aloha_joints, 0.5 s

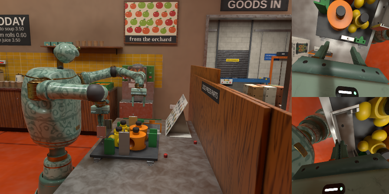R joints 96 12 -98 120 -124 99 -12, 302 2 1011, 0 0 -100, 100 -1 0, 4. L joints 114 44 -111 88 -85 84 -77, 521 202 1101, 0 -33 -94, -100 1 0, 68. Torso joints 380. Base. Camera 695 -1275 1418, -8 98 -17, 100 8 2
[1.982, 0.766, -1.932, 1.542, -1.489, 1.463, -1.344, 0.62, 1.670, 0.210, -1.717, 2.098, -2.173, 1.735, -0.202, 0.03, 0.380, 0.000, 0.000, 0.000]

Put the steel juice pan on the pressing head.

[1.981, 0.766, -1.932, 1.541, -1.489, 1.463, -1.345, 0.62, 1.584, 0.215, -1.808, 2.076, -2.272, 1.658, -0.171, 0.00, 0.380, 0.000, 0.000, 0.000]
